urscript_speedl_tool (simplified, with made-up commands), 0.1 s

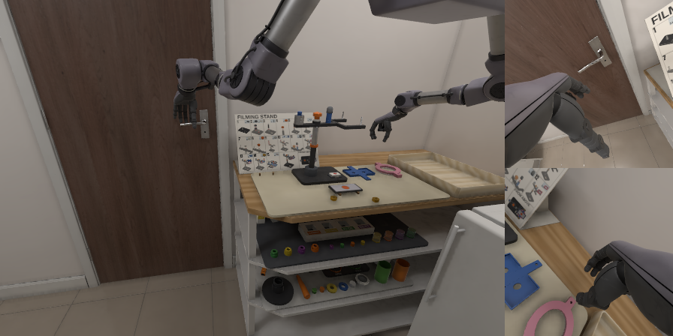R 633 305 1134, 0 100 -1, -47 1 88, 42, tips 15 18 125, 23 75 125, 5 75 126, -11 40 66, -27 38 60. L -245 199 948, 0 100 0, 42 0 -91, 96, tips 15 12 123, 26 -105 124, 5 -106 125, -16 -106 122, -40 -102 103. Base. Camera 471, 0 38 92, 100 -1 0

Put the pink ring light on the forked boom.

right: speedl(in_tool([0.043, -0.062, 0.220, -0.03, 0.00, -1.17]), a=5)
right: rq_move(142)
right: set_thumb([0.000, 0.000, 0.000])
right: set_index([0.000, 0.000, 0.000])
right: set_middle([0.000, 0.000, 0.000])
right: set_ring([0.000, 0.000, 0.000])
right: set_little([0.000, 0.000, 0.000])
left: speedl(in_tool([0.000, 0.000, 0.000, 0.00, 0.00, 0.00]), a=5)
left: rq_move(0)
left: set_thumb([0.000, 0.000, 0.000])
left: set_index([0.000, 0.000, 0.000])
left: set_middle([0.000, 0.000, 0.000])
left: set_ring([0.000, 0.000, 0.000])
left: set_little([0.000, 0.000, 0.000])
set_base([0.000, 0.000, 0.00])
